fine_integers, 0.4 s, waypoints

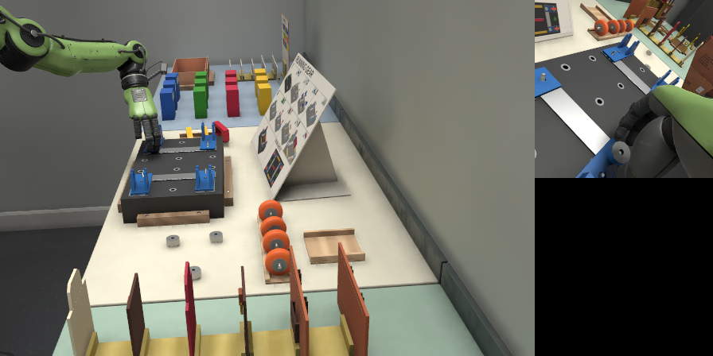R 390 -537 82, 1 0 -100, -83 -56 0, 32, tips 15 24 124, 24 71 125, 6 71 125, -10 40 66. Base. Camera -848 -1188 566, 88 25 -39, 26 -96 -3
39028,-53718,8166,-27728,14705,-66,3217,1529,2355,12423,2427,7069,12542,600,7074,12518,-992,4032,6595,0,0,0

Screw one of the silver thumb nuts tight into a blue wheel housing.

39058,-53770,8154,-30371,7415,-96,3322,1541,2282,12454,2428,7058,12590,597,7067,12521,-994,4035,6524,7,0,-1
